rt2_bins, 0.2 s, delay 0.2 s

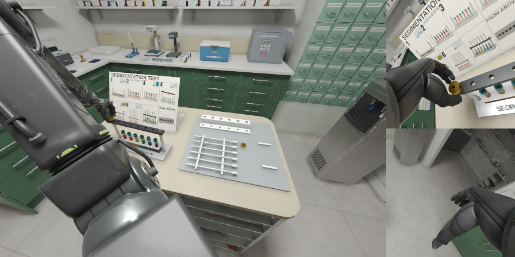R 415 -340 1117, 0 0 -100, 88 -48 1, 81, tips 13 -10 103, 18 89 104, 3 90 105, -11 90 102, -24 88 86. L 104 711 1021, 0 0 -100, -59 -81 0, 33, tips 12 -16 105, 20 -62 105, 5 -62 105, -8 -34 56, -18 -33 50. Base. Head 54 41. Camera 101 68 1403, 45 61 -65, 80 -59 0

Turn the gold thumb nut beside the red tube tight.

0 128 128 128 128 128 128 0 128 128 128 128 128 128 128 128 128 128 128 128 128 128 128 128 127 128 128 128 174 153 128 128 128 128 128 128 128 128 128 128 128 128 128 128 128 128 128 128 128 128
